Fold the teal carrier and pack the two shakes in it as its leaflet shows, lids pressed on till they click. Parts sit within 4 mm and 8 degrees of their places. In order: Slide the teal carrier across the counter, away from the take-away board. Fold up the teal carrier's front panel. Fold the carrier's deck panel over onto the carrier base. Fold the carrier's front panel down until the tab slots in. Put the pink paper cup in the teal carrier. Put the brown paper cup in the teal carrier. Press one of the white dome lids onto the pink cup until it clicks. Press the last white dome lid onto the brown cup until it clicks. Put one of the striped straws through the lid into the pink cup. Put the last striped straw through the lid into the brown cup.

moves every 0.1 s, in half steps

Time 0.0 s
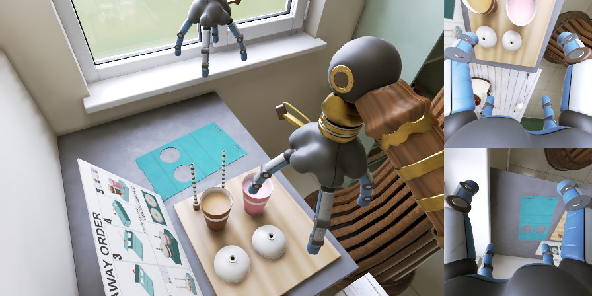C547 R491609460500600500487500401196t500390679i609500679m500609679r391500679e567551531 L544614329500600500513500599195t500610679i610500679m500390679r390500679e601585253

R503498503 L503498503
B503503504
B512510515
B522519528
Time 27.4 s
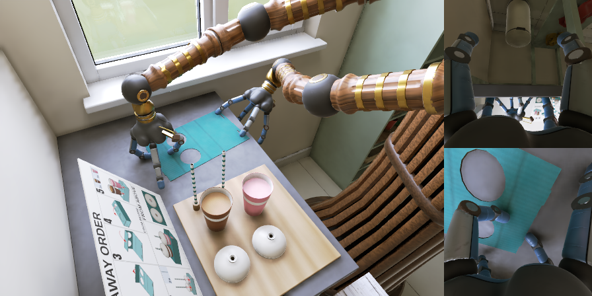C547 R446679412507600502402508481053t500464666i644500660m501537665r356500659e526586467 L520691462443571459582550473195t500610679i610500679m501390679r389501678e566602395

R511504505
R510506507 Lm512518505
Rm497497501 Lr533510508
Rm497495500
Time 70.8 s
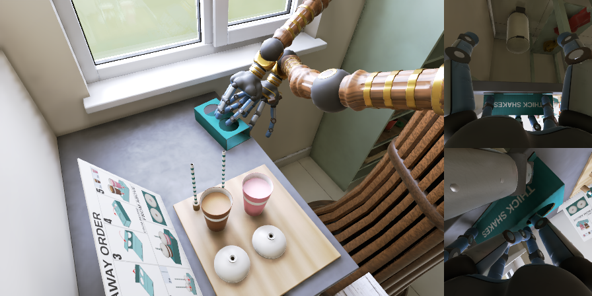C547 R505666450444572459442430458000t500525661i532506690m499532689r465505691e615578546 L528687467448577462585545475195t500610679i610500679m500390679r390500679e571599395

R506510500t500500499i499497500m501483494r505494499 L498498496
R506510500i498497500m501482494r509494498 L498498496
R506510500m501481493r509494497 L497498494
Rm500481493r509495497 Lm500499500
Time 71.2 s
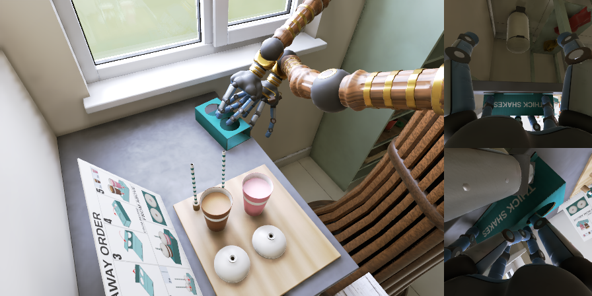C547 R505665451444572459442430458000t500524661i533504690m500530688r470504690e615578547 L528687467448576462585546475195t500610679i610500679m500391679r390501679e571599395

Rt500501499i500499500m500481493r499495500 L496500493
Ri499500500m499482494r496495500 L494502492
Rm499483494r494494500 Lm499498500
Ri502500500r494494500 L493502493
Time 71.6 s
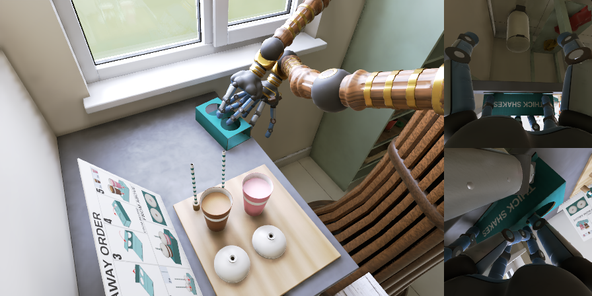C547 R506665451444572459442430457000t500524661i532504690m500529688r472504689e615578547 L527687467447576462585546474195t500610679i610500679m501392679r391501679e571599395

Ri501500500m499483494r494494500 L491502492m498497499r499498499
Rr494494499 L491504492m498497499
Ri499501500m499483494r493494499 L491504492
Ri499501499 Lm498496499
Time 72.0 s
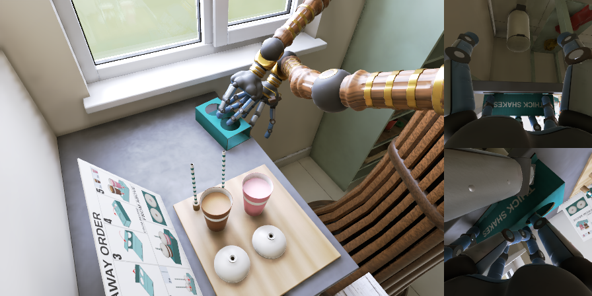C547 R506665450444572459442430457000t500524661i533504690m499529688r470502689e615578547 L527688466447575462585547474195t500610679i610500679m500391679r390501678e572599395

Rr495497499 Lr499498500
Rr497499499
Rr496500500
Rr498501501 Lr500498501
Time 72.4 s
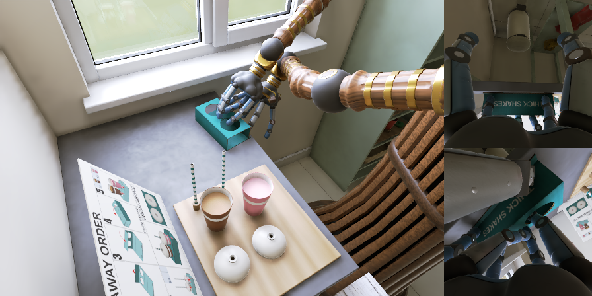C547 R506666450444572459442430457000t500524661i532505689m499529688r466500687e615578547 L527688466447575462585547474195t500610679i610500679m500390679r390500679e572599395

Rt500500499 L496500493
R501508499504500496500r501501501 L498500496t500496500i497500500m500502499r504499500
R498502496505500491500m501483494r501501501 L509496503t500491500i491500500m500509500r509500500
R496496493508500488500t500501500r504502500 L519492512t500488500i488500500m500512500r511501500
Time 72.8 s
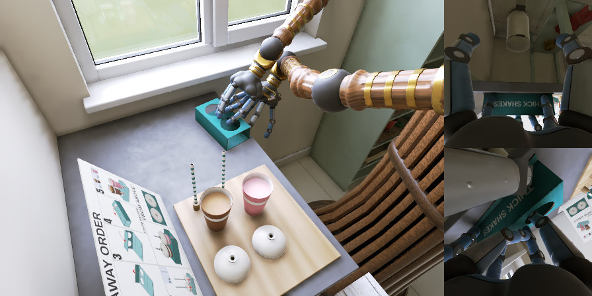C547 R505665450445573459441432457000t500524661i532505689m499528688r465502689e613576547 L527688467447576462585546475193t500605679i606500679m500393679r395499679e572599395

R496484493512500484500t500501499r506502500 L530482520504498493500t500490500i489500500m500511500r511501500
R496472493516500480500t500501499r505501500 L535470522507498490500t500493500i489500500m500510500r510500500
R496462493519498477500t500501499m500494497r502501501 L526452516514500483500t500495500i489500500m500511500r510500500
R493454493519498474500t500501499m500503499r499500501 L517436505518500475500t500495500i489500500m500511500r510500500
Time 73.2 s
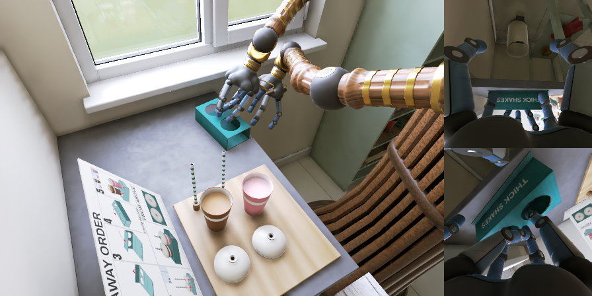C547 R505661450456584468433446450000t500523661i532505689m499526687r469503689e597564547 L534682472454582466589540478167t500594679i591500679m500407679r408500679e569597394

R480448495519500474500m500506500r499500500 L511426494520498473500t500494500i489500500m500511500r510500500
R463442501519500474500m500509501 L509426478520498473500t500493500i489500500m500511500r510500500
R441436507519500474500m500509501 L503432450516500477500t500492500i489500500m500511500r510500500e442510418
R424434511518500475500t500501500m500503501 L498440424512500481500t500492500i488500500m500511500r511500500e446516408
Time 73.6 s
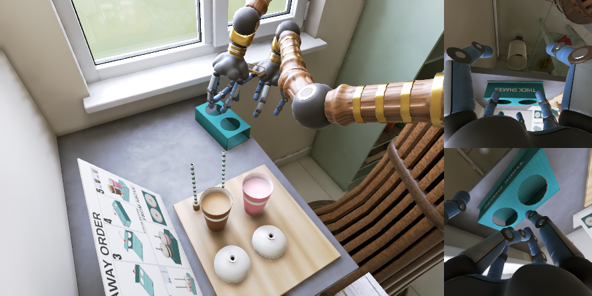C547 R497649452474595481424467444000t500524660i532505689m499535687r468503689e574541540 L536666467471594480595526482145t500586679i578500679m500421679r420500679e555599377

R414438513515504478500t500502500 L493450411507498487500t500491500i488500500m500511500r511500500e453516407
R411444515512508481500t500503499m500499501 L493460405504498490500t500491500i490500500m500511500r511500500e448496410
R409454518511510486500m500497500 L491462404501500493500t500491500i495500500m500505500r504500500e438468409
R406462521508514488500t500502499m500496500 L489462404501498493500t500491500i497500500m500505500r505500500e434446407
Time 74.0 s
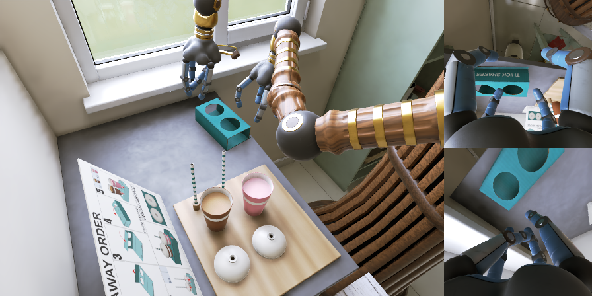C547 R477637456488599491417485446000t500527660i532505689m499535688r468503689e557530528 L534656447478596486597520483122t500575679i566500679m500433679r432500679e543599354

R404470523507518490500t500502499m500497500 L490464403503498491500t500490500e435434406
R403472521505520491500t500502499m500497500 L490462403503498491500t500497500i491500499m500509499r509500499e439426404
R404474520505520494500t500501499m500499500 L490462403501498490500t500487497i477500495m500523495r524500495e446416405
R404474523505520494500t500501500 L491462401501500490500t500498499i498500499m500502499r503500499e456414404
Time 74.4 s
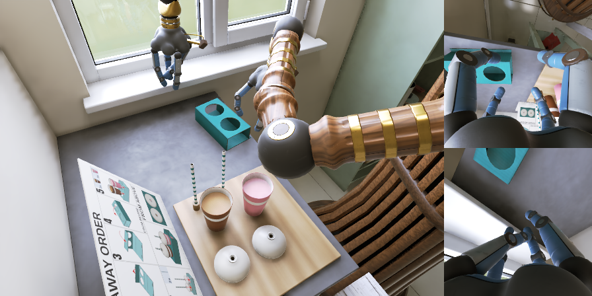C547 R455631461495600495409493458000t500528660i532505689m499534689r468503689e545530517 L532648427482598489597516484104t500566679i558500678m500442678r441500678e529583332

R410474523505518494500 L491462401503500491500t500499500i507500501m500493501r494500501e471432399
R419478519505516494500 L491462401504498490500r487500502e483440396
R440482515506514497500t500501499m500498500 L490462403502498489500e493450397
R462488508506510500500t500502499 L490460403503500491500e505470395
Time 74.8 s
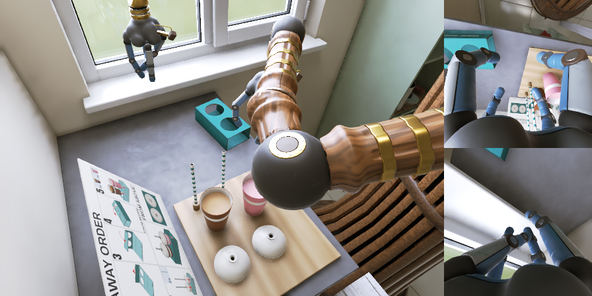C547 R437627466501600498405500470000t500528660i532505689m499534689r468503689e534533503 L530640405488599492598511485109t500565679i564500679m500436679r436500679e525570308

R485494505 L491462404503500491500e515484396
Rm500498500 L491462404503498491500e522486395
Rt500499500 L491462404503498491500e528486397
Rt500501499 L490462403503500491500e534486397
